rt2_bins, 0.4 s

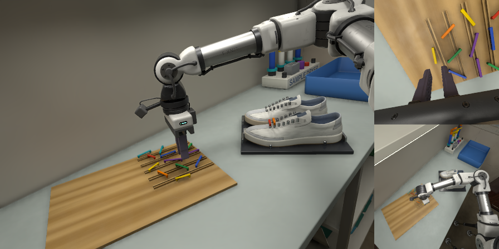R 699 -33 893, 0 0 -100, 90 -43 0, 19. Base. Camera 261 297 1212, 71 -58 -40, -67 -72 -14

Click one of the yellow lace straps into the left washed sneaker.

0 130 135 103 128 128 124 210 128 128 128
